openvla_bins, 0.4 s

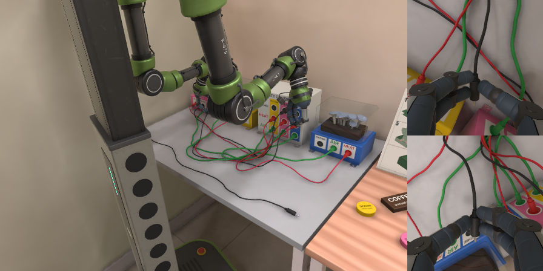R 349 -51 1107, 9 77 63, -34 -57 74, 5, tips 0 -12 144, 12 10 145, -12 11 146. L 23 -125 1463, 27 86 43, -89 5 46, 6, tips 0 12 144, 12 -10 146, -12 -12 145. Base. Camera 701, -10 -87 -49

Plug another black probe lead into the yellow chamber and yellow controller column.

94 93 176 126 78 102 0 128 128 128 128 128 128 128 128 128 179 141 102 134 178 148 1 128 128 128 128 128 128 128 128 128 128 128 128
